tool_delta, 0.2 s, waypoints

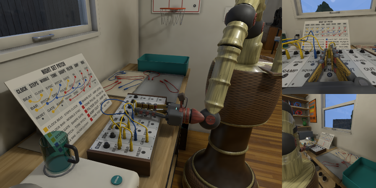R -8 389 689, -97 -2 24, 24 -2 97, 8. Base. Camera 1318, 0 42 91, 100 0 0

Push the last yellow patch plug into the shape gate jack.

R494501499501497499492 B500500500
